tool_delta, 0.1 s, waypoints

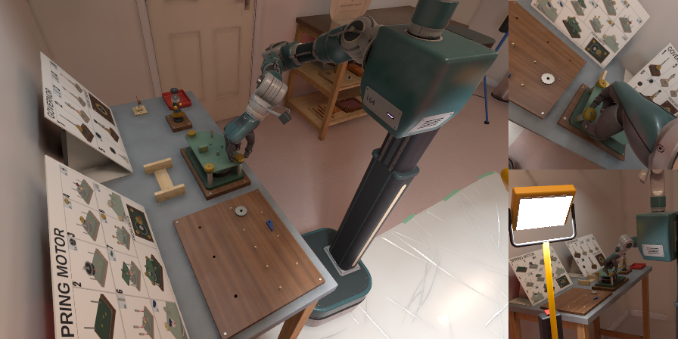R -8 577 649, 0 100 1, -85 1 -52, 18, tips 17 24 124, 15 68 126, 7 45 70, -10 43 61, -22 41 55. Base. Camera 671, 5 70 72, 100 -7 0

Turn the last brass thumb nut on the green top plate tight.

R500500500500500500498t485503500i514497500m500500499l501500499 B500500500
